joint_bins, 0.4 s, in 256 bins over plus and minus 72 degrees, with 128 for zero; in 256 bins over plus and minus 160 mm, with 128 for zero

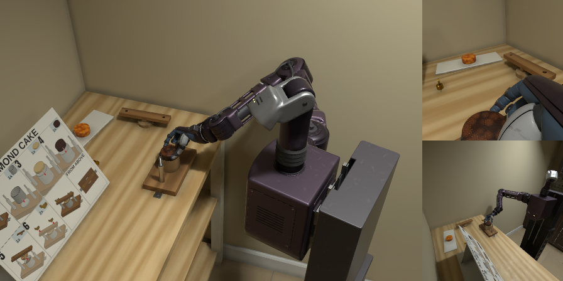R joints 91 63 -119 125 10 -47 149, 507 -160 951, 36 61 -71, 86 -51 -1, 33, tips 13 7 105, 13 67 105, 5 38 53, -9 35 47, -18 35 43. Torso joints 680. Base. Camera -231 751 2042, 40 -63 -67, -84 -54 -1

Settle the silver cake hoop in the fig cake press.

124 129 133 128 128 128 126 122 128 118 129 128 137 128 128 128 128 128 128 128 128 128 128 128 128 128 128
